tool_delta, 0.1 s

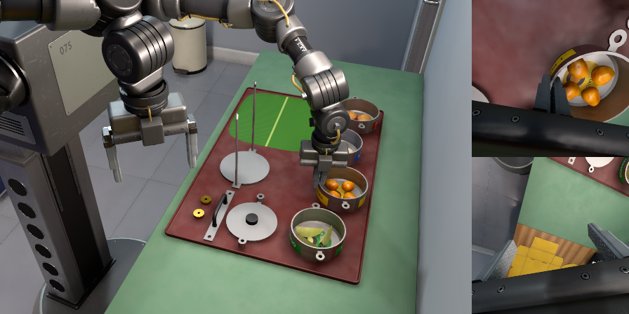R -128 506 577, 0 100 0, 96 0 29, 110. L 216 818 872, 0 100 0, 100 0 -7, 3. Base. Camera 867, 0 64 77, 100 -1 0

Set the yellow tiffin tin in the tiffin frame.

R500500500 L500499490500500500497 B500500500
